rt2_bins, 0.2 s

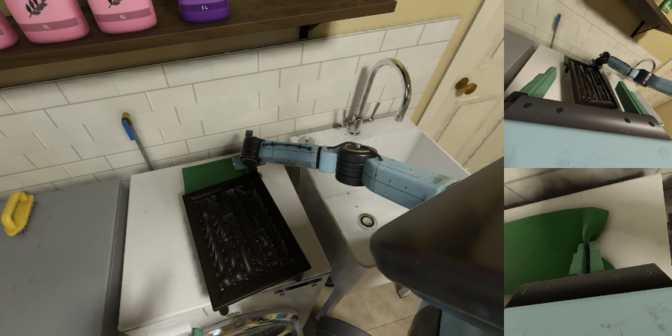R 634 -427 872, 35 -34 -87, -68 -73 1, 8. L 418 150 1141, 54 -83 -12, -79 -55 28, 110. Camera 246 125 1611, 37 -56 -74, -86 -51 -5

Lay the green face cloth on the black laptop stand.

0 130 130 128 128 128 128 240 128 128 128 128 128 128 0
